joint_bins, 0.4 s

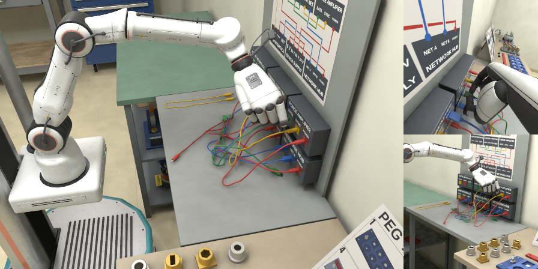R joints 5 21 78 -59 69 87, 768 -173 165, 41 2 -91, 5 -100 0, 1, tips 25 50 155, 26 81 157, 9 64 89, -14 61 79, -32 60 71. Torso joints 320. Base. Camera 428 -953 775, 11 78 -62, 99 -16 -3

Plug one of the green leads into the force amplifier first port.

128 129 127 128 128 127 0 128 128 128 128 128 128 128 128 128 128 128 128 128 127 129 128 128 128 128
